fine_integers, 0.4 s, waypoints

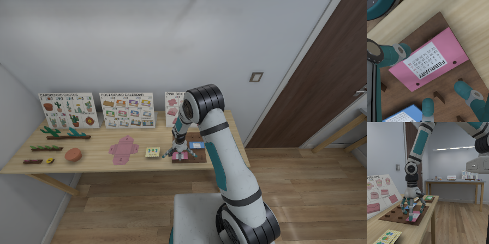R 504 196 53, 0 0 -100, 100 0 0, 77, tips 0 -47 147, 113 -36 129, 27 37 147, -27 38 147, -109 -35 132. Base. Camera 21 186 935, 66 -2 -75, -3 -100 0
50363,19596,5313,22257,22151,32,7713,0,-4672,14678,11253,-3647,12890,2720,3735,14650,-2735,3794,14709,-10940,-3522,13242,0,0,0

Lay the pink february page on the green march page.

50367,19737,2372,22256,22155,36,7714,0,-4641,14671,11241,-3657,12903,2672,3672,14642,-2718,3788,14707,-11390,-3656,12793,-19,17,4
